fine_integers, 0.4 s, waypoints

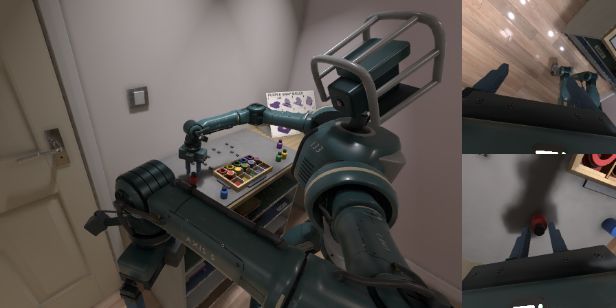R 559 -92 68, 0 0 -100, -100 -2 0, 34. L 375 450 246, 0 0 -100, 0 -100 0, 110. Base. Camera 221 643 650, 20 -84 -51, -96 -28 8
55949,-9209,6814,22394,-22028,-2,3441,37513,45041,24553,-31416,-6,-2,11000,0,0,0

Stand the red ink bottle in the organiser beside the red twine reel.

55945,-9197,6836,22399,-22029,0,41,37513,45036,24559,-31415,-5,-3,11000,-1,0,1
